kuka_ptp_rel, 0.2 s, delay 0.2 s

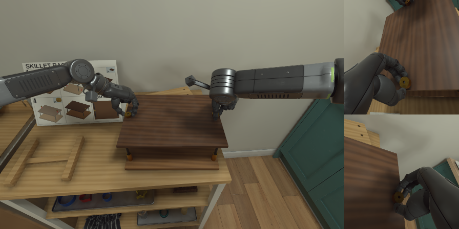R joints 106 32 -117 100 62 -76 104, 537 -170 690, 0 0 -100, 88 -48 0, 19, tips 13 28 124, 23 64 125, 5 59 124, -10 43 56, -22 42 51. L joints 96 45 -104 84 117 -49 -37, 538 171 690, 0 0 -100, -42 91 0, 16, tips 7 -32 122, 25 -65 126, 6 -60 125, -10 -43 56, -22 -42 51. Torso joints 372. Base. Head 0 44. Camera 78 0 1128, 72 0 -69, 0 -100 0

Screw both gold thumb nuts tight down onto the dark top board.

R: PTP_REL {A1 0.05, A2 2.49, A3 -0.16, A4 1.23, A5 -1.41, A6 5.37, A7 -7.51}
R: GRIP(26.4)
R: SET_thumb({thumb_x 0.3, thumb_y -3.3, thumb_z 0.0})
R: SET_middle({middle_x 0.0, middle_y 3.0, middle_z -0.2})
L: PTP_REL {A1 4.42, A2 0.34, A3 -6.09, A4 5.06, A5 -9.21, A6 5.96, A7 18.90}
L: GRIP(23.7)
L: SET_thumb({thumb_x 0.0, thumb_y 4.2, thumb_z 0.1})
L: SET_index({index_x 0.1, index_y -2.2, index_z 0.2})
L: SET_middle({middle_x -0.1, middle_y -3.5, middle_z 0.3})
